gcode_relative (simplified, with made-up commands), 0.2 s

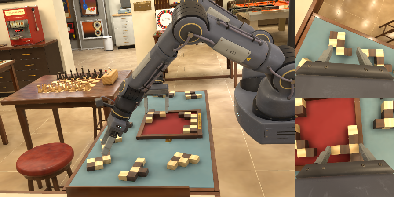R 514 -113 40, 1 49 -87, 100 -1 0, 82. L 656 236 58, 51 16 -84, 30 -95 0, 69. Base. Camera 325 1136 550, 17 -93 -33, -99 -14 -10

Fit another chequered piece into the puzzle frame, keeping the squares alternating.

T1 G91 G1 X0.8 Y-0.8 Z-4.6 A0.0 B0.0 C0.0 S72.8
